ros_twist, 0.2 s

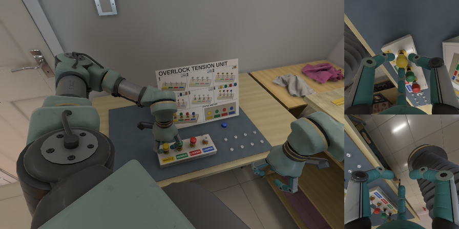R 464 1 137, 0 0 -100, -99 -12 0, 36, tips 0 -26 132, 23 13 133, -23 13 133. L 306 343 94, 0 0 -100, 35 94 0, 35, tips 0 25 146, 23 -13 147, -22 -13 146. Base. Head 47 46. Camera 80 61 665, 47 50 -73, 73 -68 0

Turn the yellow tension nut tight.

right_twist: {linear: {x: 0.000, y: 0.000, z: 0.000}, angular: {x: 0.00, y: 0.00, z: 0.00}}
right_gripper: {position: 0.036}
right_thumb: {thumb_x: 0.000, thumb_y: 0.000, thumb_z: 0.000}
right_index: {index_x: 0.000, index_y: 0.000, index_z: 0.000}
right_middle: {middle_x: 0.000, middle_y: 0.000, middle_z: 0.000}
left_twist: {linear: {x: 0.001, y: 0.000, z: 0.002}, angular: {x: 0.00, y: 0.00, z: 2.03}}
left_gripper: {position: 0.035}
left_thumb: {thumb_x: 0.000, thumb_y: 0.000, thumb_z: 0.000}
left_index: {index_x: 0.000, index_y: 0.000, index_z: 0.000}
left_middle: {middle_x: 0.000, middle_y: 0.000, middle_z: 0.000}
cmd_vel: {linear: {x: 0.000, y: 0.000}, angular: {z: 0.00}}
head: {pan: 0.00, tilt: 0.00}
